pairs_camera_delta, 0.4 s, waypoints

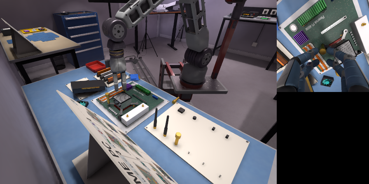R -89 -30 658, 1 82 58, 21 56 -80, 19, tips 18 -18 147, 18 17 146, -18 17 146, -18 -18 147. Base. Camera 439, -1 -81 -59

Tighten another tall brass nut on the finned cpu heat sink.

position x=+10 y=+7 z=-10 rotation rx=-0.3 ry=-42.6 rz=-30.3 grip=+1 thumb thumb_x=+0 thumb_y=+0 thumb_z=+0 index index_x=+0 index_y=+0 index_z=+0 middle middle_x=+0 middle_y=+0 middle_z=+0 ring ring_x=+0 ring_y=+0 ring_z=+0 | base forward=+0 left=+0 turn_left=+0.0
